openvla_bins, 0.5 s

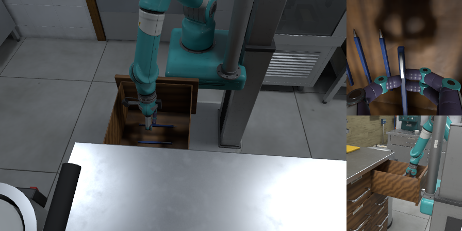R -79 36 914, 4 74 67, 9 -67 73, 3, tips 0 -10 108, 10 7 109, -10 7 109. Camera 1509, -2 -60 -80

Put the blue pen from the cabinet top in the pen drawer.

128 145 154 129 128 129 0 128 128 128 128 128 128 128 128 128
